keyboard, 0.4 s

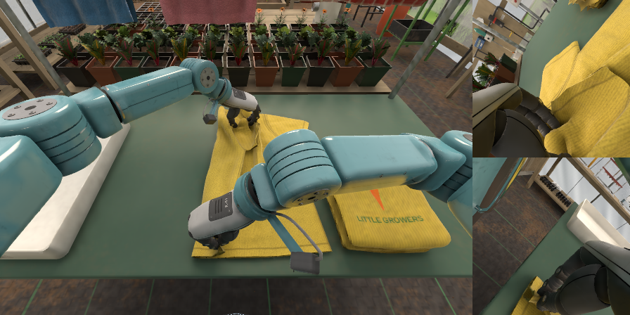R -33 376 117, 0 100 0, -100 0 -1, 0, tips 15 42 125, 21 50 126, 2 47 125. L 21 409 483, -1 97 24, -96 6 -28, 34, tips 15 -22 124, 21 -71 125, 4 -72 125. Base. Head 0 50. Camera 436, 0 77 64, 100 0 0

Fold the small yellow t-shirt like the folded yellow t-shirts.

L> x13 thumb 0 -3 0 index 0 4 0 middle 0 5 0
